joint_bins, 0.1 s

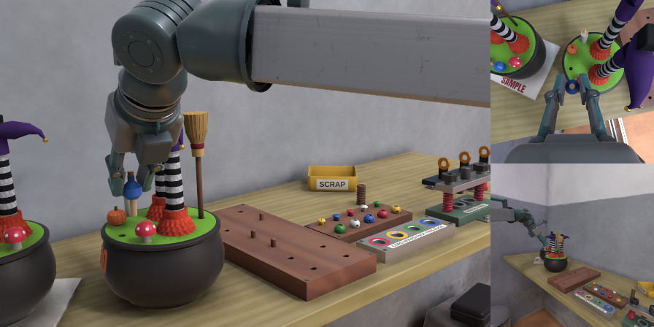R joints -27 95 179 178 -26 -63 -138, 923 340 970, 64 -11 -76, -17 -98 0, 22. Torso joints 586. Camera 315 629 1152, 77 -59 -24, -61 -79 -3

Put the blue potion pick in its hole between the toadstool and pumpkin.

129 126 130 130 128 130 128 0 128
